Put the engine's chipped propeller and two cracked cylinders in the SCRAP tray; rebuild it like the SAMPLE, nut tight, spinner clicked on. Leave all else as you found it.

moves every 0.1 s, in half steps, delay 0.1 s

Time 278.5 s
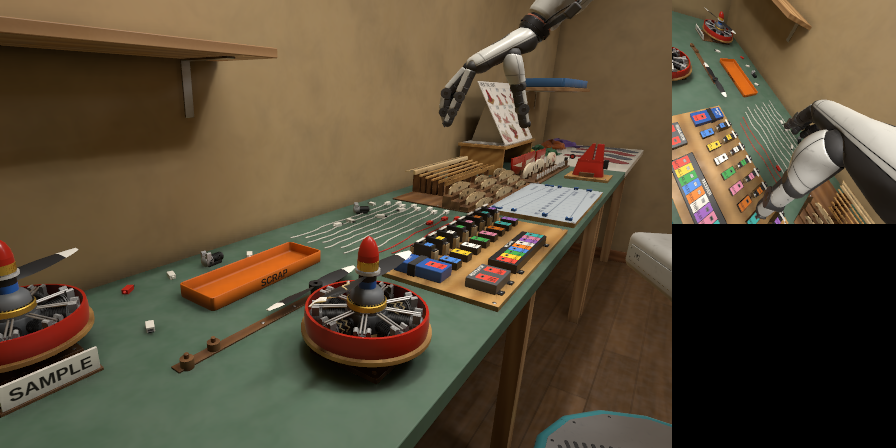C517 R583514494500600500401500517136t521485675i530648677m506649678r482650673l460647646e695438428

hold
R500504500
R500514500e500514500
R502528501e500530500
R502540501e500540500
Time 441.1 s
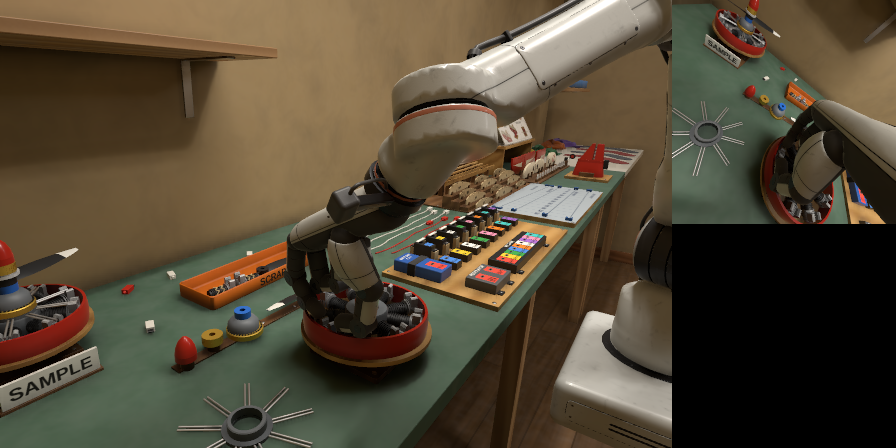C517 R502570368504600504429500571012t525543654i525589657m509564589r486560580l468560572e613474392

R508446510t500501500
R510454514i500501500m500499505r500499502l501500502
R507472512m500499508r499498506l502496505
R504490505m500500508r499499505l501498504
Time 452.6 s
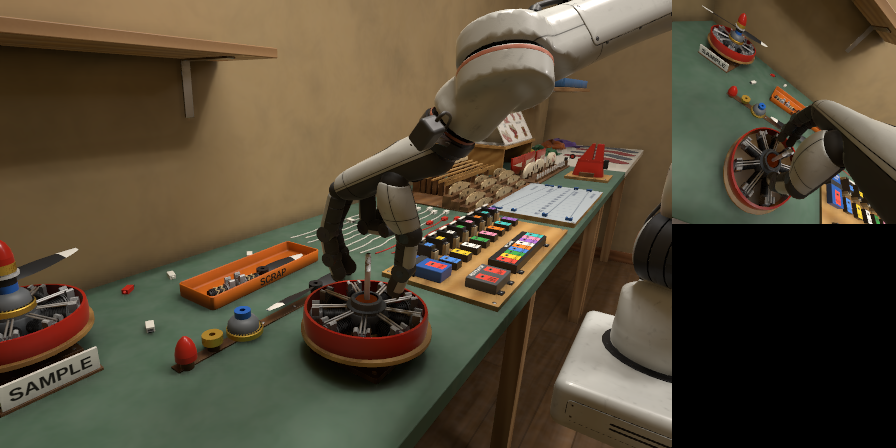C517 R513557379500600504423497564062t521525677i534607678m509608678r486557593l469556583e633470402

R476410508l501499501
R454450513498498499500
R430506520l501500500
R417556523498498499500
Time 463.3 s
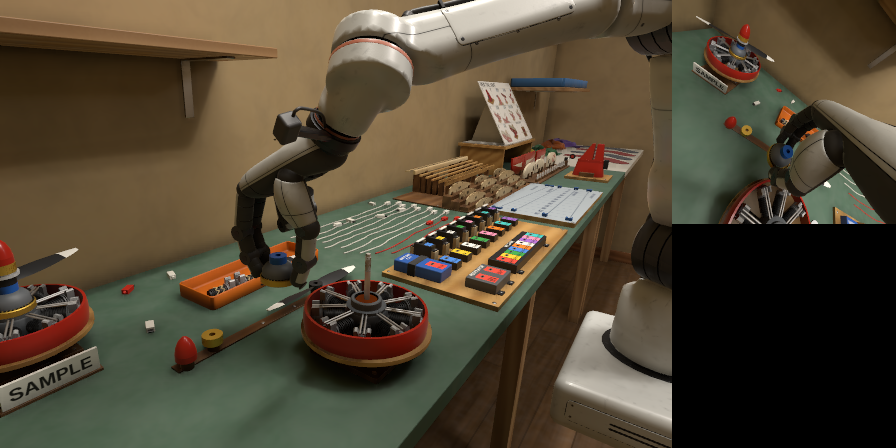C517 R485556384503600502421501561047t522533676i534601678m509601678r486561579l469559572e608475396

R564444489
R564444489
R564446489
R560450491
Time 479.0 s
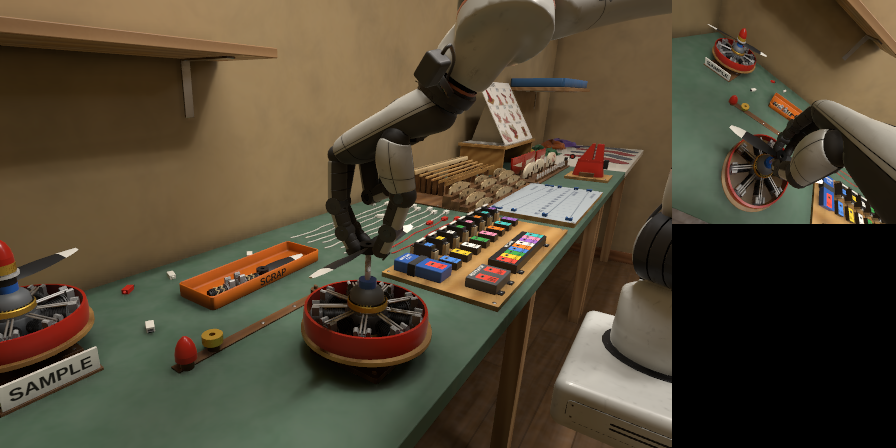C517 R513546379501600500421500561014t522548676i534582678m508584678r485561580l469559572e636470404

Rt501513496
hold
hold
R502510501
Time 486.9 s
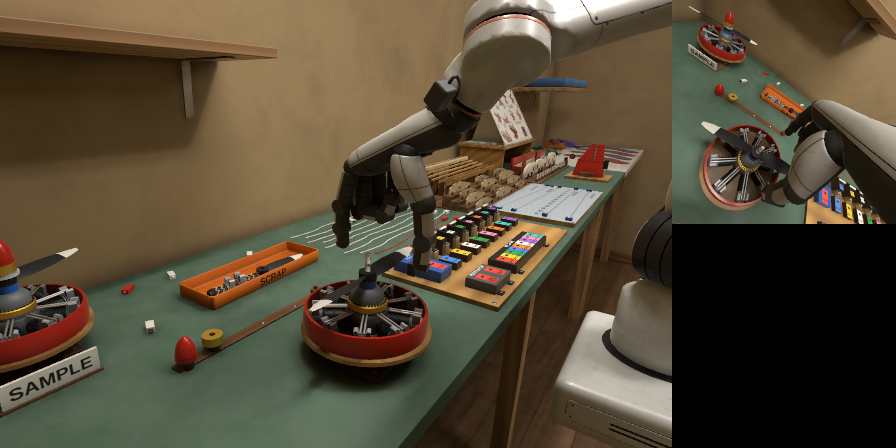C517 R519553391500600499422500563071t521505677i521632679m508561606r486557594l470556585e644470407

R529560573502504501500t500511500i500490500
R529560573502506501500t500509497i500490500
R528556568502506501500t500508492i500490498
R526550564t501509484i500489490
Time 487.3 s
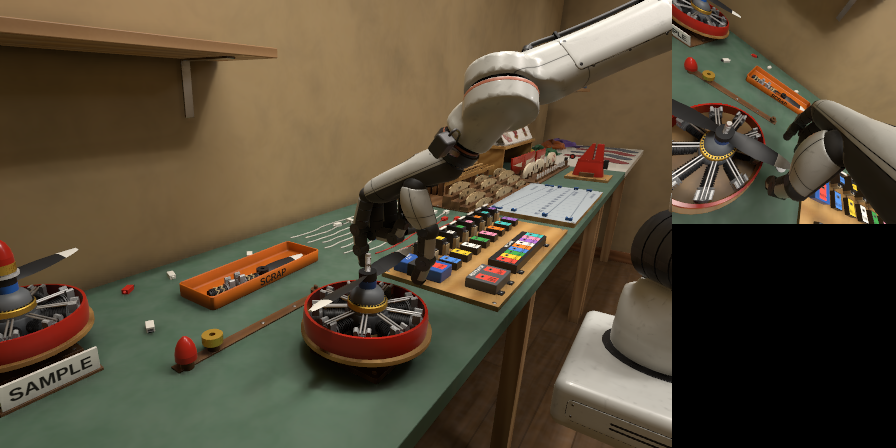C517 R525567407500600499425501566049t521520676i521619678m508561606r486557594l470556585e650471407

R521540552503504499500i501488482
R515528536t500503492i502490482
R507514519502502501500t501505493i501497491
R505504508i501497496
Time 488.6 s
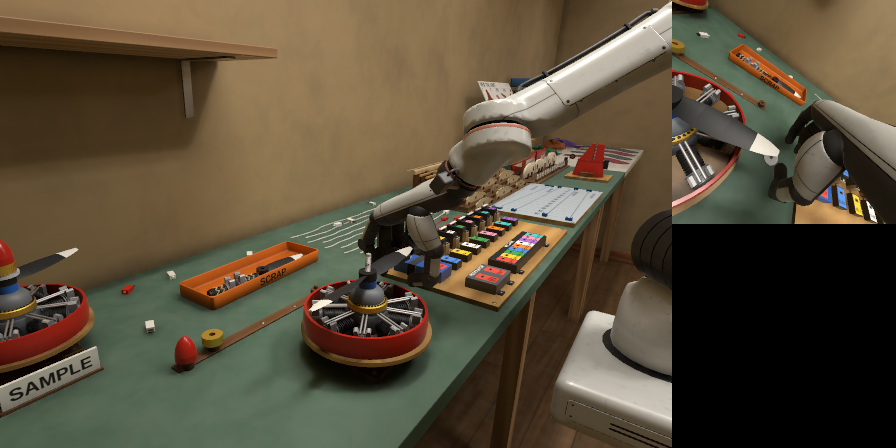C517 R529580418500600500427500568024t523535655i524599656m508561605r486557594l470556585e650471405

R498536496
R502520501
hold
R502498501
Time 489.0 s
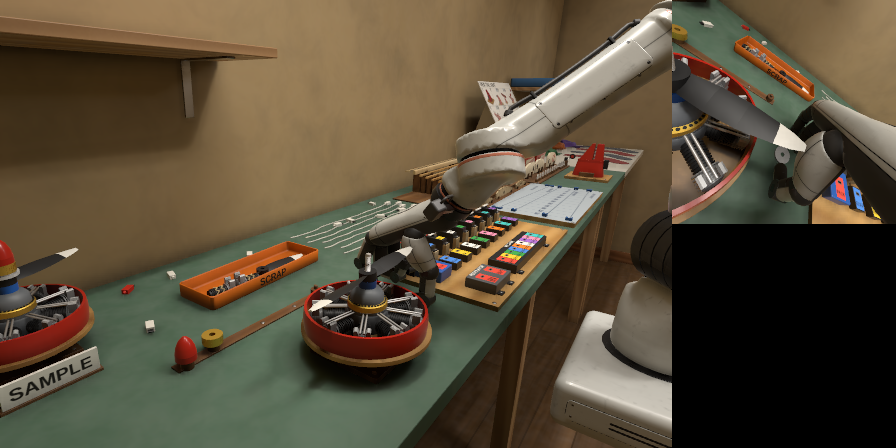C517 R527587417500600500427500568024t523535655i524599656m508561605r486557594l470556585e644470405

hold
Rt501503500i500497500
Rt501509499i501492500
Rt501505500i501496500
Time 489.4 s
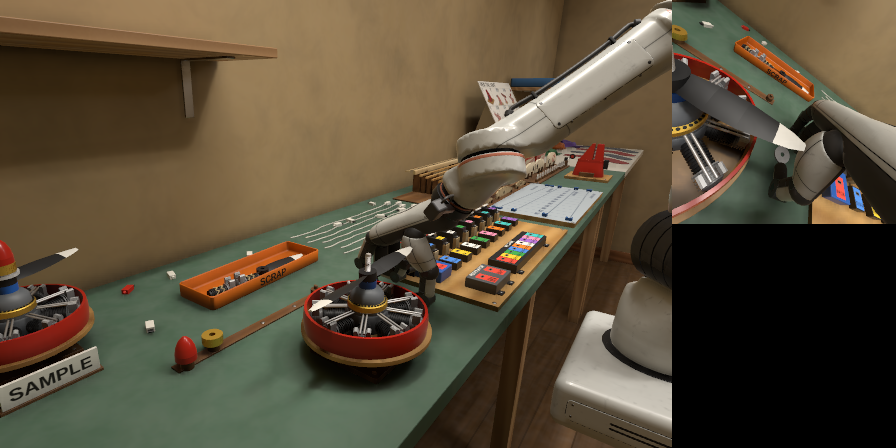C517 R528586417500600500427500568023t523535655i524598656m508561605r486557594l470556585e644470405

Rt500501499i500499499m500501499r500500498l500500499
Rt500497500i500498500m500501500r500500499l501500500
Rt500501500i500496500r500500501l501500500
Rt500504500r500500501
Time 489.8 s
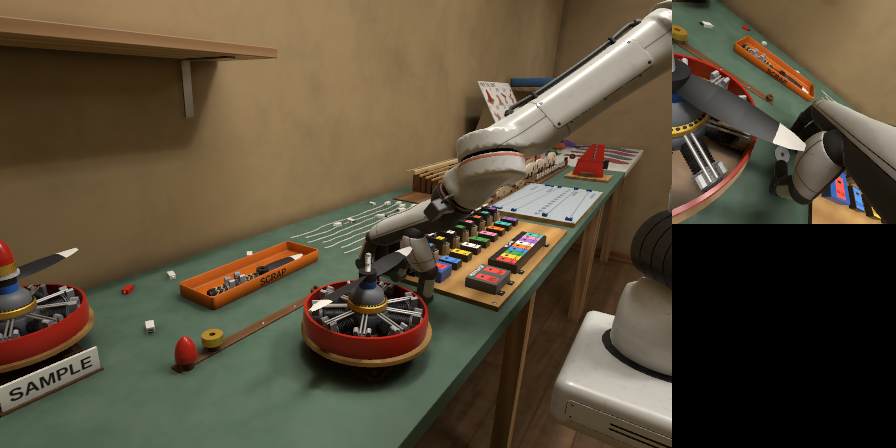C517 R528586417500600500427500568017t524539654i524593656m508562605r486557593l470556584e644470405

Rt500505500i500495500
hold
Rt500502500
Rt500499500i500498499r500500499
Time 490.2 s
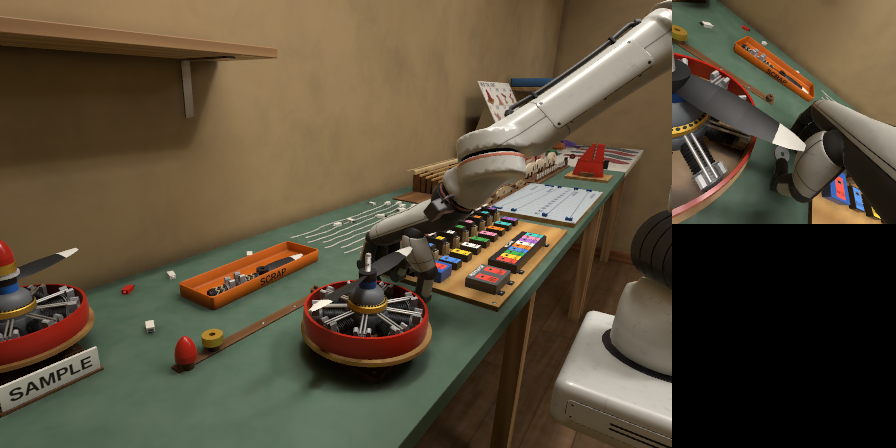C517 R528586417500600500427500568012t524543655i525590657m509562605r486557594l470556585e644470405

Rt501501499i501496498m500500497r500500497l500500498
Rt501504498i501494497m500500495r500500496l500500496
Rt501506498i501493498r500500496l501500496
Ri501494498m500500496r500500496l501501496
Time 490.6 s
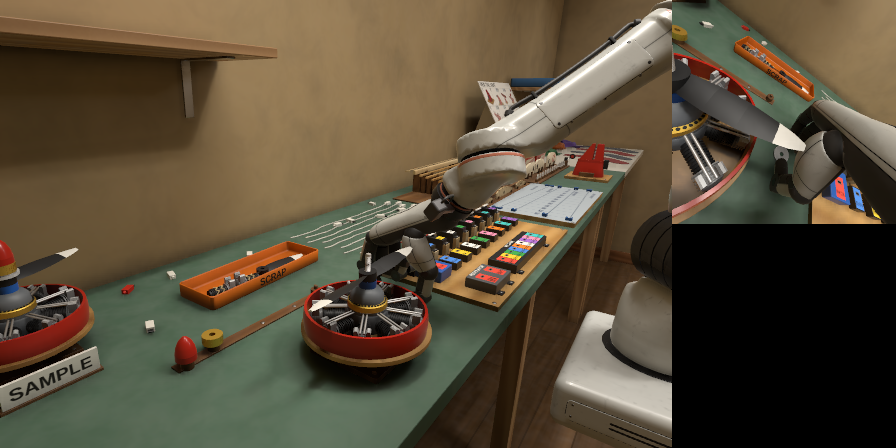C517 R528586417500600500427500568012t525542655i525589656m509562601r486557590l470556582e644470405

R502498501m500500496r500500496l501501496
R502496501m500500496r500501496
R502492501m500500496r500501496l500501497
R502488501m501500496r500501496l500501497
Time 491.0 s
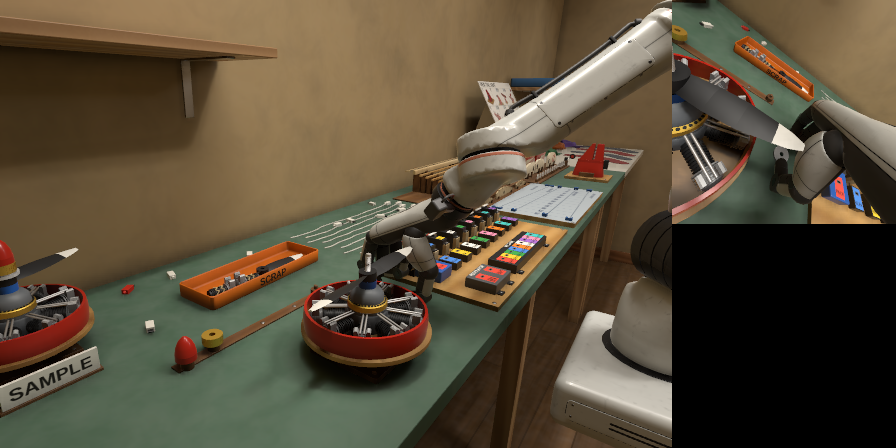C517 R528586417500600500427500568012t525542655i525588657m509562596r486557585l470557577e644470405

R500478500m501500496r499501496l500501497
R500470500m500501496l500501497
R500476500r499502498
Rm500502498l500501499
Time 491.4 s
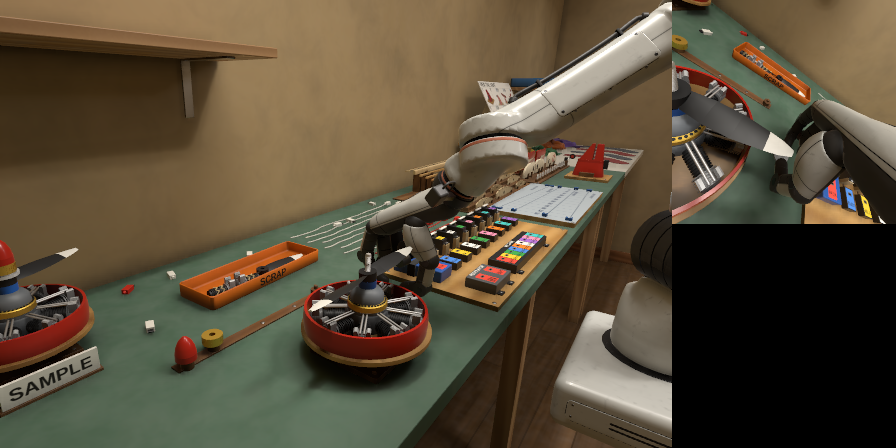C517 R528581417500600500427500568012t525542655i525588657m509563590r486558581l469559573e647470405

hold
Rr500502499
R502494501
R502464501
R502430501
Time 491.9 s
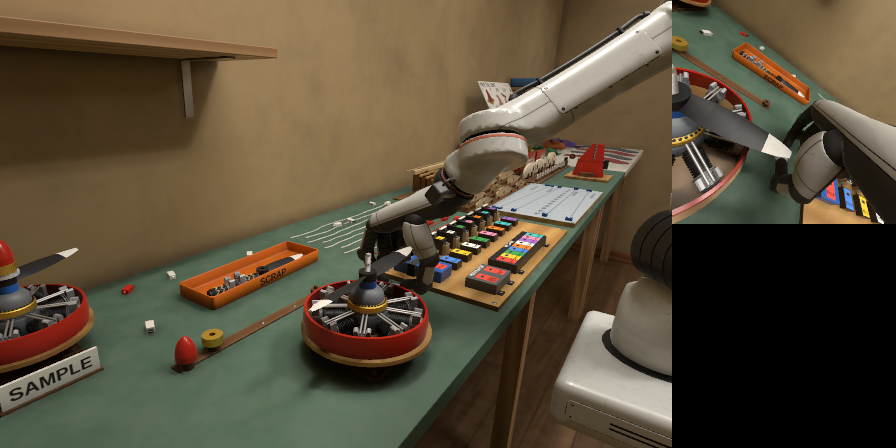C517 R528581417500600500427500568013t525542655i525588657m509564589r486561580l469559572e647470405

R498402499
R495394490
R487404461
R478422434
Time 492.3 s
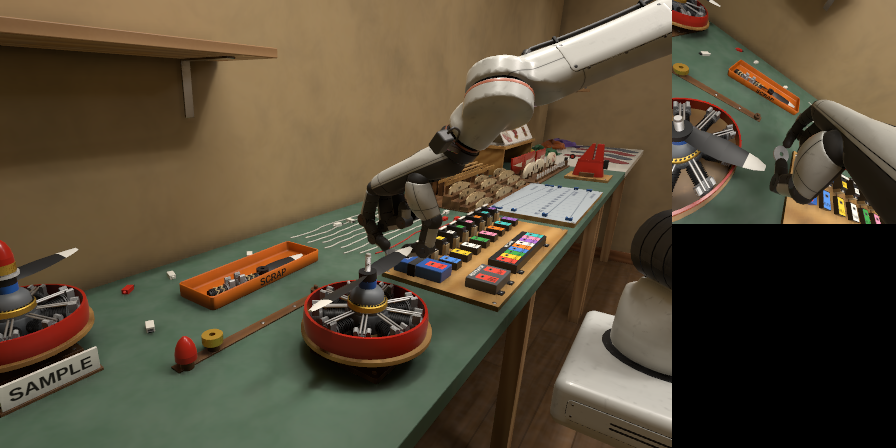C517 R527562416499600500427499568013t525542655i525588657m509564589r486561580l469559572e654471406

R469444411
R467462403
R467472403
R472474413
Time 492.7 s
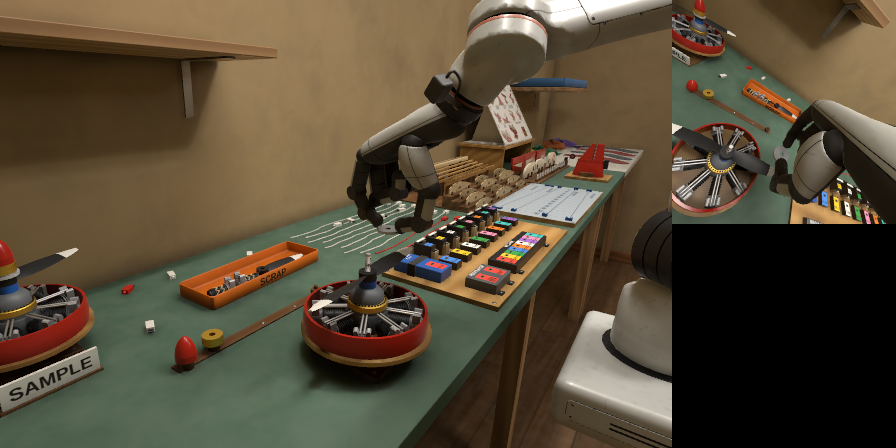C517 R521549399499600500427499568013t525542655i525588657m509564589r486561580l469559572e647470407

R478480431
R485484450
R492492476
hold
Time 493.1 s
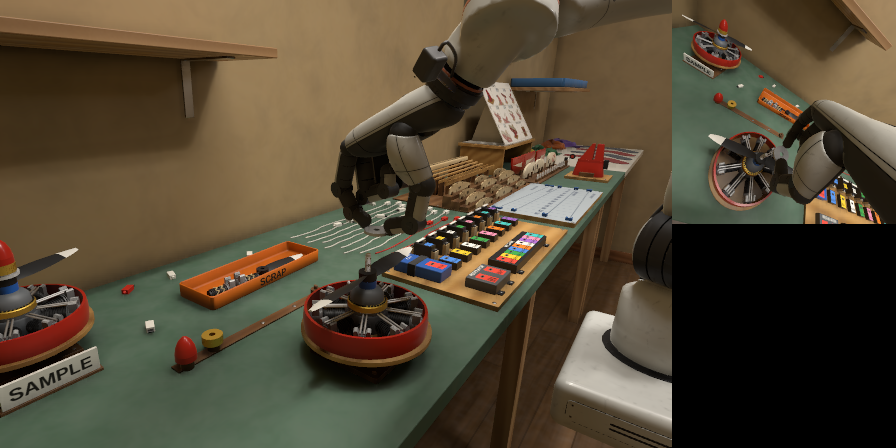C517 R516544383500600501427500568013t525542655i525588657m509564589r486561580l469559572e638470405

R502500501
hold
hold
hold
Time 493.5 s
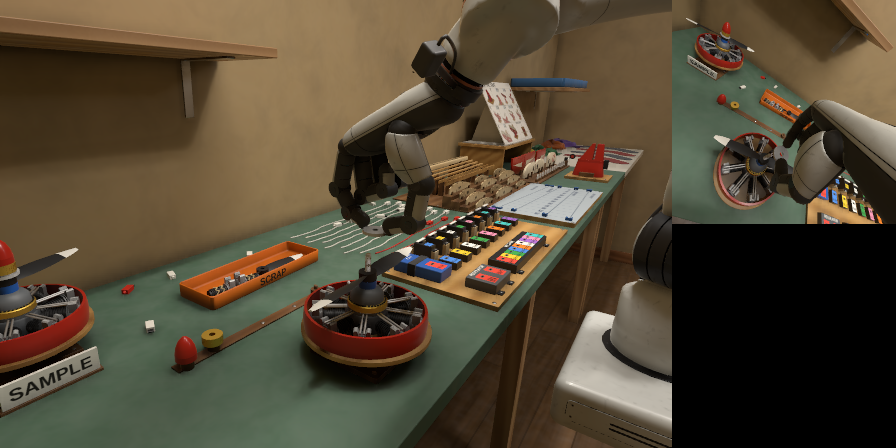C517 R516544382500600500427500568013t525542655i525588657m509564589r486561580l469559572e638470405

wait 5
R494512494
R487524487
R489528491
R497522498
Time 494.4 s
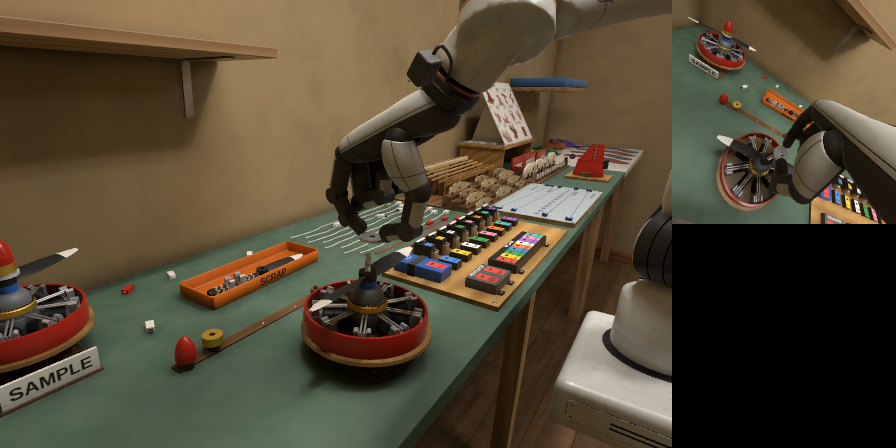C517 R515546381500600500427500568013t525542655i525588657m509564589r486561580l469559572e635470404

R502520501
R502518501
hold
hold
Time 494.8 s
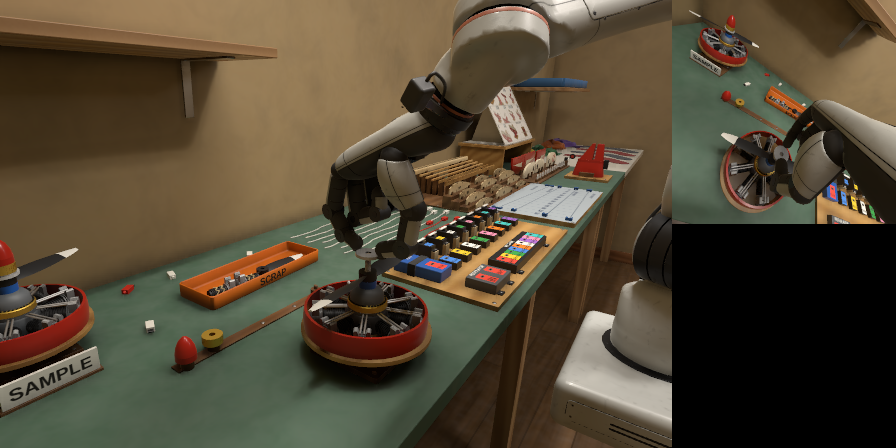C517 R514552380500600500427500568013t525542655i525588657m509564589r486561580l469559572e634470403

R503498502
hold
R502500501
R500510500
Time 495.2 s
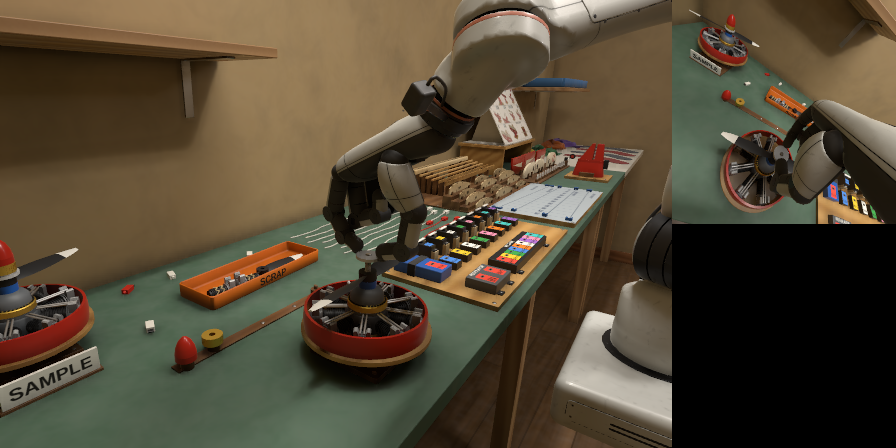C517 R514552380500600500427500568013t525542655i525588657m509564589r486561580l469559572e634470403

R502520501
R502522501
R501518503
hold
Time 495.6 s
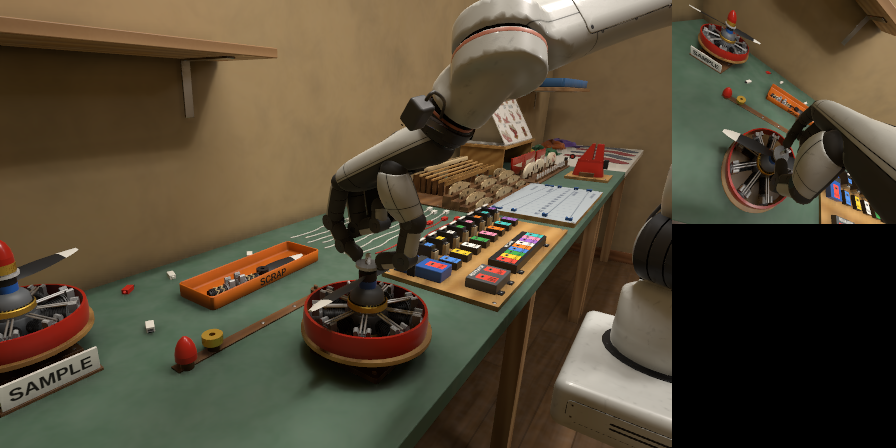C517 R514556380500600500427500568013t525542655i525588657m509564589r486561580l469559572e634470403

R502502501
hold
hold
Rt500503499i500497499
Rt500499500i500499500
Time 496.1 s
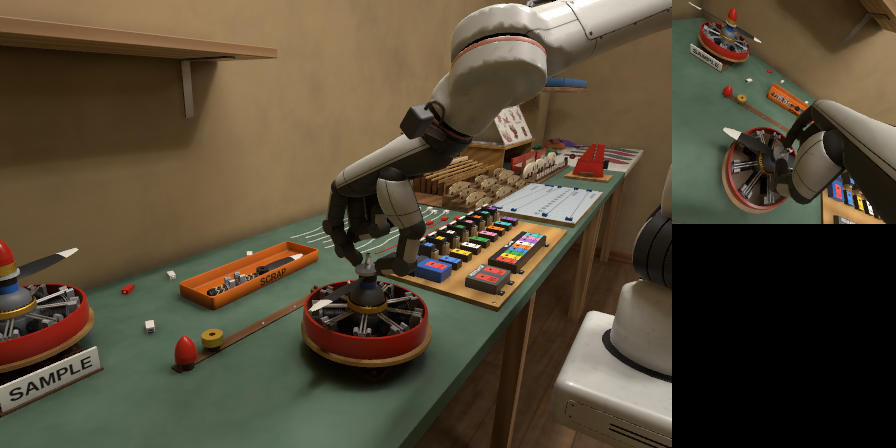C517 R514557380500600500427500568013t524542655i525588657m509564589r486561580l469559572e633470403

Ri500501500
Rt500498500i500502500
Rt500497500i500503500
Rt499493500i499508500m500498507r500498506l500500503
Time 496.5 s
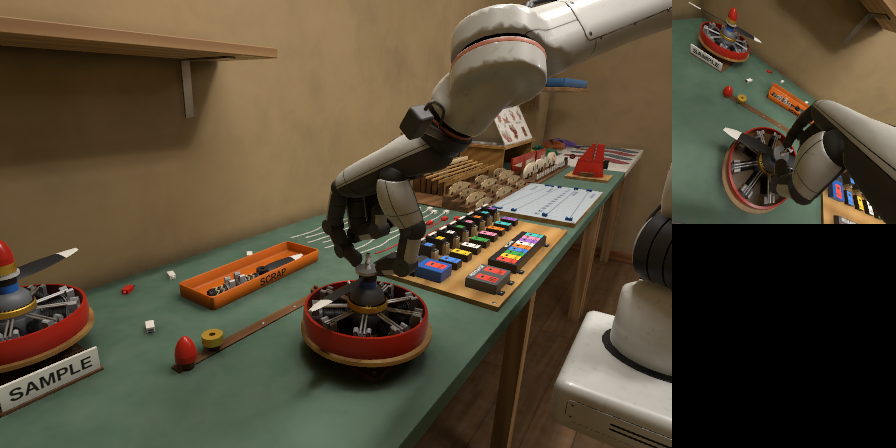C517 R514557380500600500427500568015t524541655i525590657m509564589r486561580l469559572e633470403

Rt499495500i499508500m500499508r500498505l500499505
Rm500500508r500496506l502495506
Rm499500508r500498507l501497507
Rm499499507r500499506l500500504
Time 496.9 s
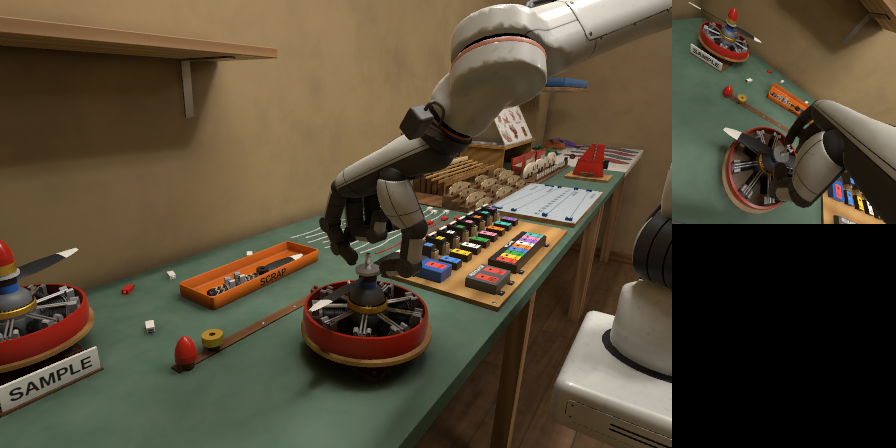C517 R514557380500600500427500568024t523535655i524598657m509563598r486557587l470556579e633470403

Rm500499505r500501505l500501504
Rr500500503
R502488501m500500501
R502472501m500500501r500500501l501499501
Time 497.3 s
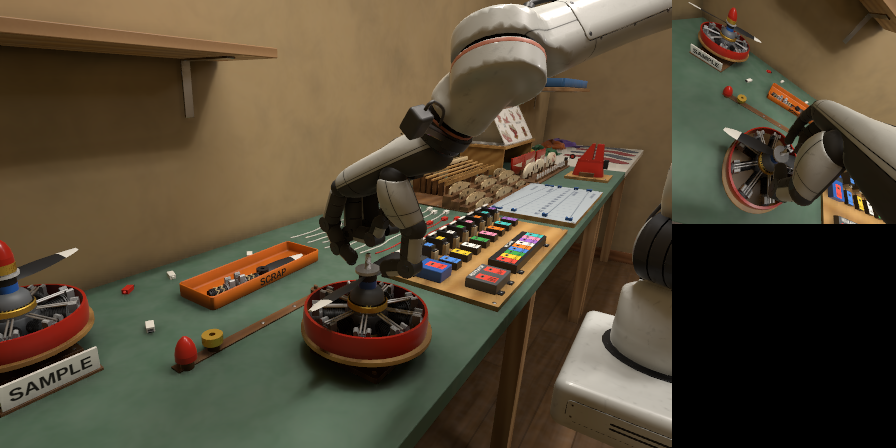C517 R514557380500600500427500568024t523535655i524598657m509562605r486557593l469556584e633470403

R502458501
R502450501
R499450502
R499458502
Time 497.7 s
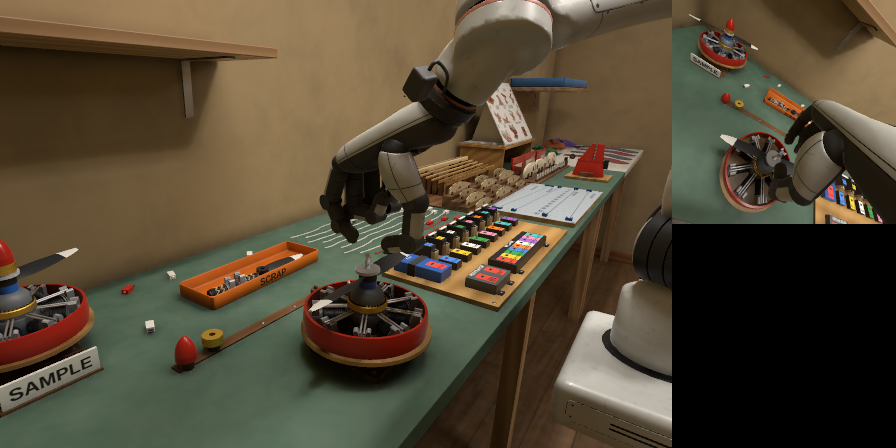C517 R514548380500600500427500568024t523535655i524598657m509562605r486557594l470555584e635470403

R502472501
R502486501
hold
hold
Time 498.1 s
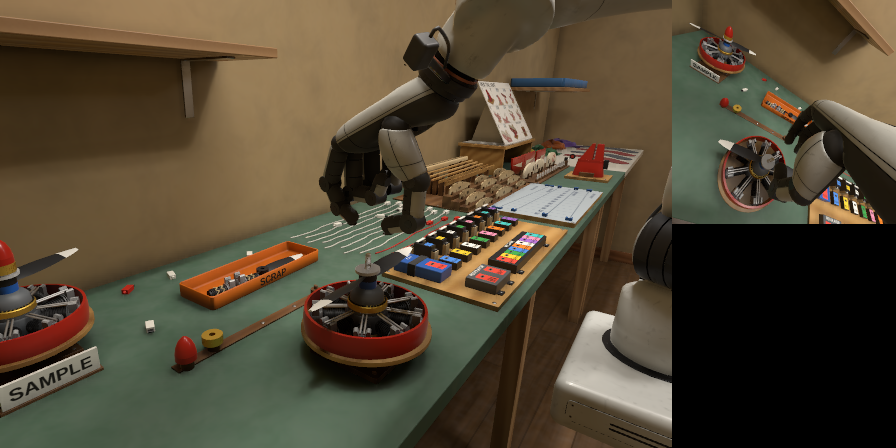C517 R514543380500600500427500568024t523535655i524598657m509562605r486557594l470555584e635470404

hold
Rt500499501i500502502m500500501
Rt501492511i500512513m499501516
Rt500474521i502531521m498518547
Rt501461518i505541515m499561565
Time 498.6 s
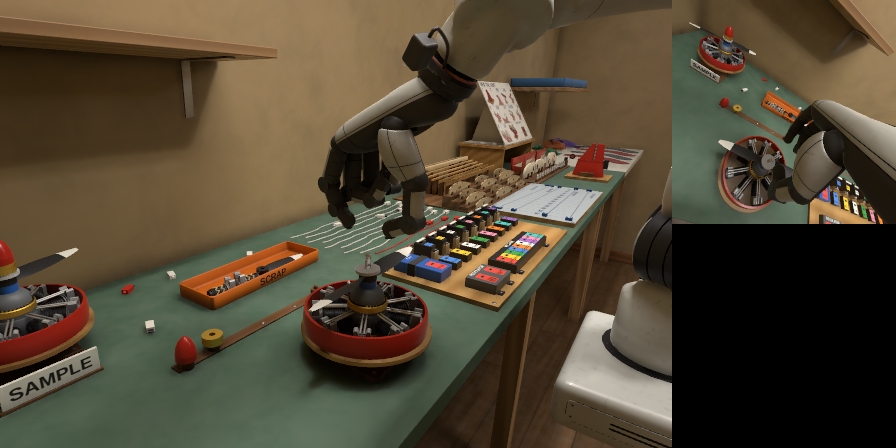C517 R514543380500600500427500568035t524529663i523608668m508562618r486557594l470555584e635470404

Rt498463507i509533504m501579549
Ri507511501m502556519
Rt498490498i505505499m501530501
Rt499496499m501512499
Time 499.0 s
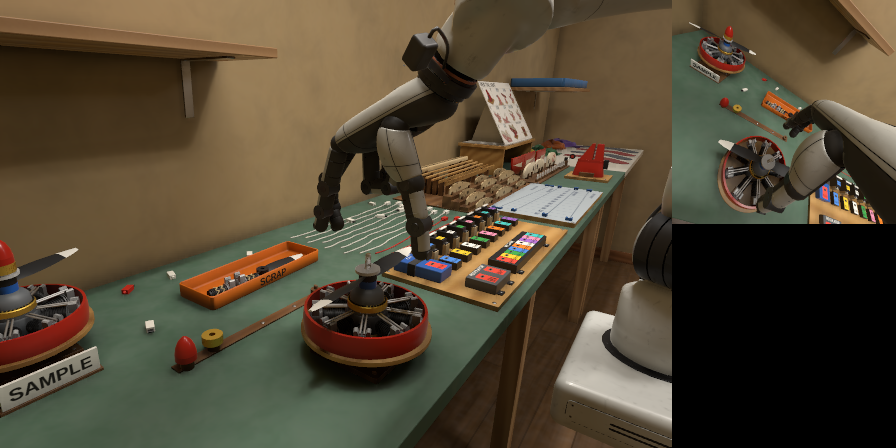C517 R514543380500600500427500568134t522488676i533646678m509640678r486557594l470555584e635470404

hold
R497496501t500509502i500498500m500493501
R478490500500496500500t500515502i500493500m500487501
R452488500500490500500t500515501i500492499m500488500
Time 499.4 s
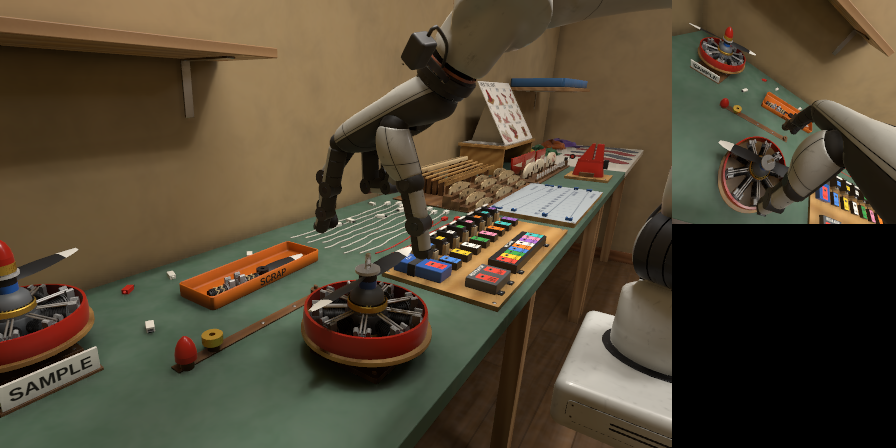C517 R513542380500600500426500568131t522490676i533641680m509644678r486557594l470555584e635470404

R425504499500486500500t500510499m500489499
R407522500500482500500t500509500i500493499m500488500
R401530499499480502500t500512500i500489500m500488500
R396530500498480503500t500513500i500488500m500488500
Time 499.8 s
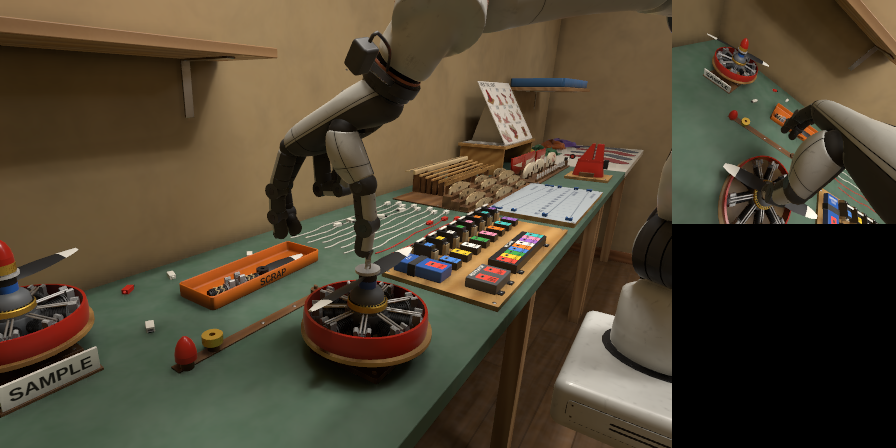C517 R496544380502600500419501558101t522506677i533631678m509627678r486557594l470555584e624471400

R396530500500480504500t500510500i500488500m500488500
R400534500500480504500t500509500i500488500m500488500
R403542500500482504500t500509500i500488500m500488500
R415554500500484504500t500509500i500488500m500488500
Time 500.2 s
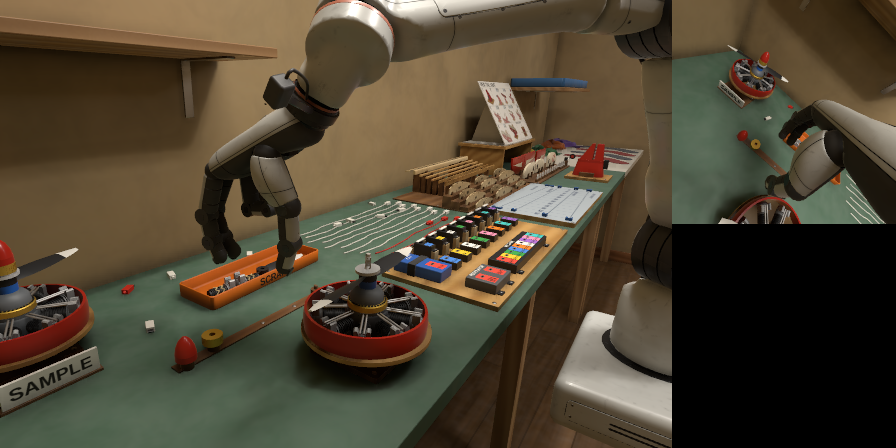C517 R473552379502600500411501546071t522521677i533614678m509611678r486557594l470555584e605476396

R440574497498488503500t500509500i500488500m500488500
R469582499498494503500t500509500i500489500m500495500
R490572501t500508500i500495500m500496500
R500550500t500503500i500497500
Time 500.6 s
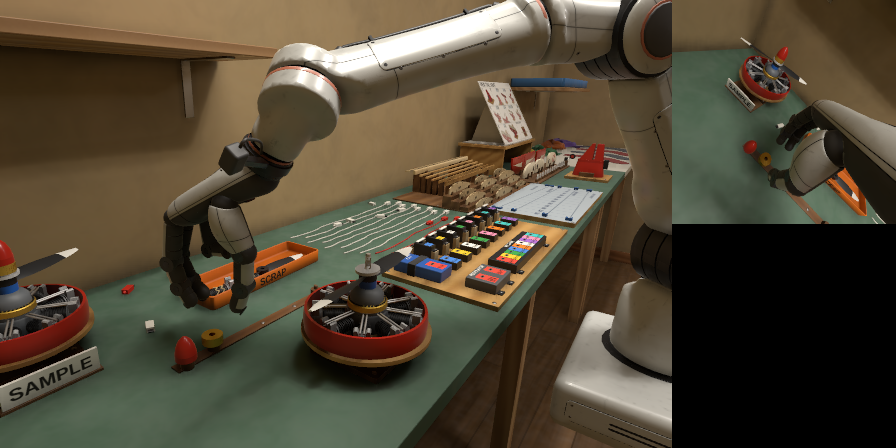C517 R462566379502600500408502539048t522531677i533600678m509599678r486557594l470555584e592483394

R504524500500500504500m500499500
Rt500504499i500496499m500497499r500500498l500500499
Rt500502500i500499500m500499500r499500500l500500501
Rr500500501l500500501
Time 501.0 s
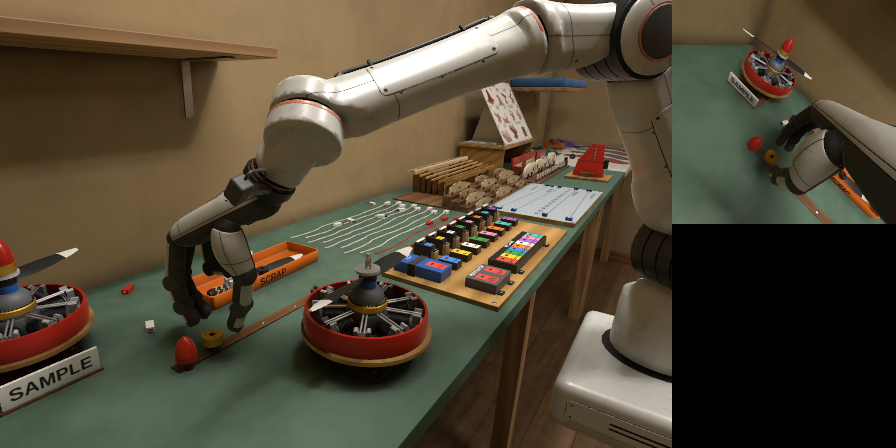C517 R462573379500600500408500539039t522536676i533596678m509596677r486557593l470555584e591483394

Rr500500501
Rm500501500
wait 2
R501508491
R499518483
R500526486
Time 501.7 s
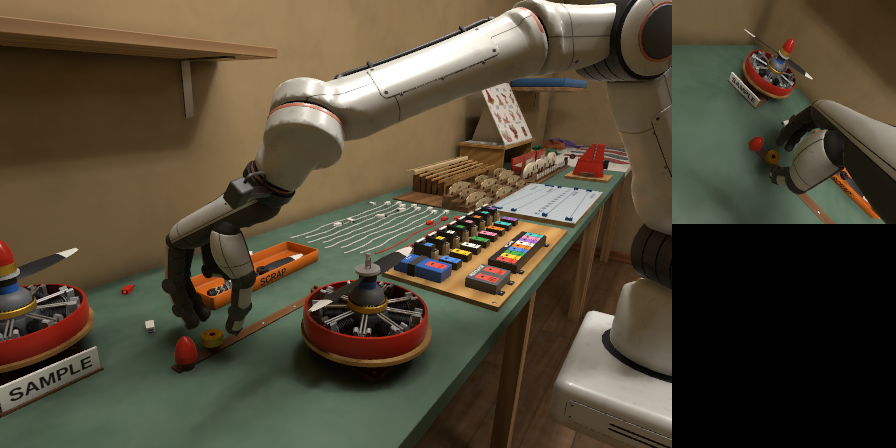C517 R461574378500600500408500539040t522536677i533597678m509597678r486557594l470555585e591484394

R500524496
R502514501
hold
hold
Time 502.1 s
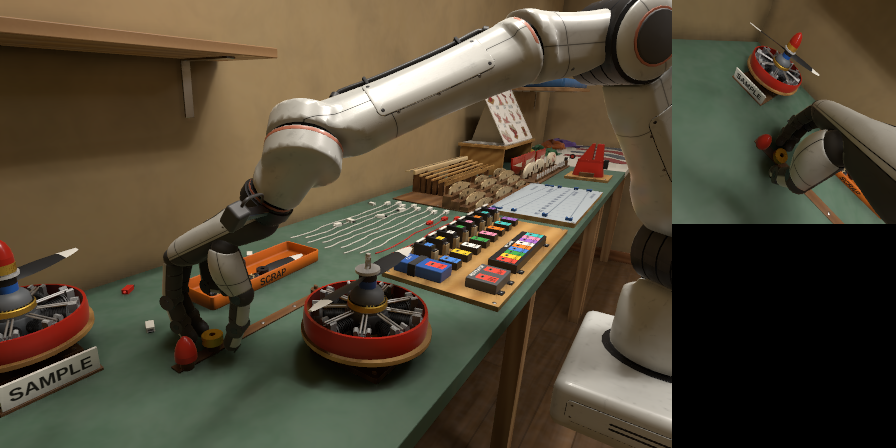C517 R461578376500600500408500539040t522536677i533597678m509597678r486557594l470555585e589485393

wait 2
Rt500506500i500494500m500495500
Rt500512500i500488500m500489500
Rt500511500i500489500m500488500
Rt500504499i500498499m500499499r500500499l500500499
Rt501507498i499498499m500499499r500501496l501501497
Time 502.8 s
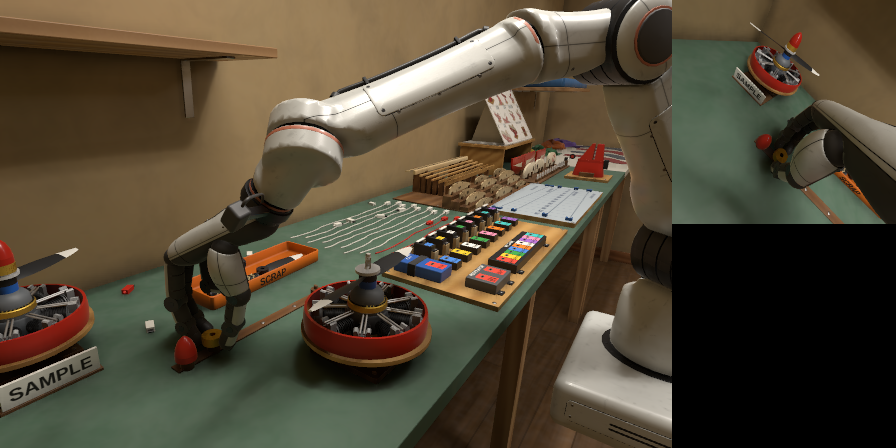C517 R461578376500600500408500539021t521545677i534587679m509588678r486557594l470555585e589485393

Rt501510496i499496498m500498498r500500496l501501496
Rr500500496l501501496
R503496499t500506498i500494498m500497499r500500496l501501496
R503492499r500500496l501501497
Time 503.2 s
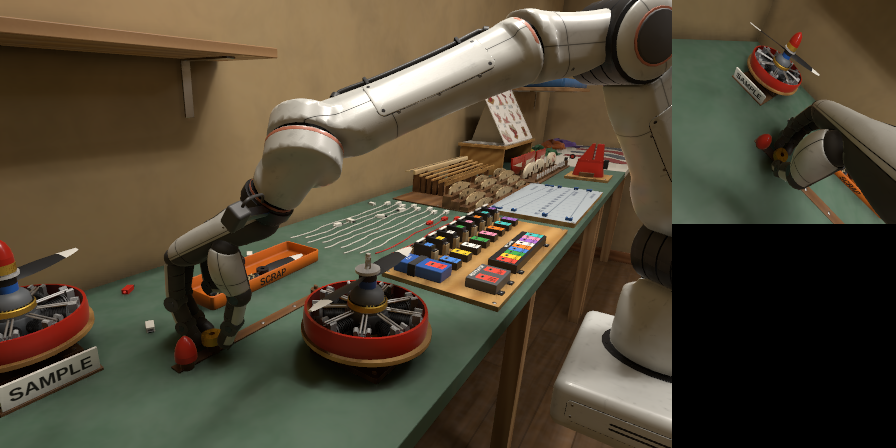C517 R461579376500600500408500539020t522547676i533588678m509588677r486557590l470556581e589485393

R502488501t501506499i499495499r500501496l500501497
R502482501i499496499r500501496l500501497
R502476501
R502470501r499501496l500501497
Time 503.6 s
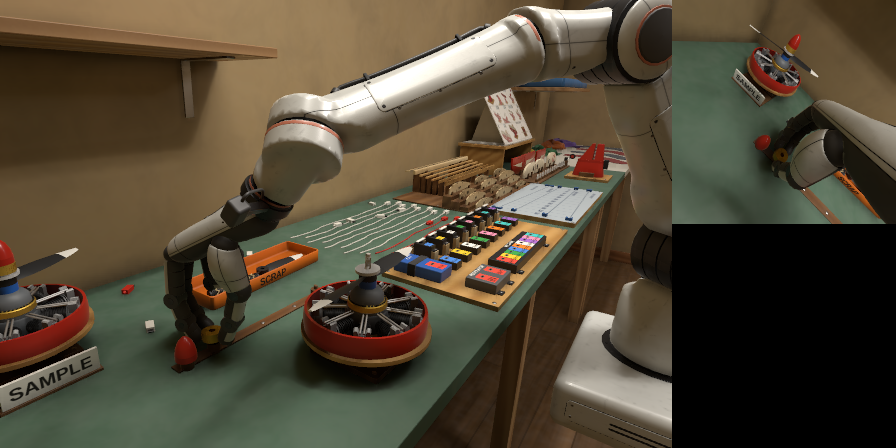C517 R461577376500600500408500539020t521546676i534587678m509588677r486558584l470558576e590485393

R502468501
R503476499r499501497l500501497
R503488499r500502498
hold
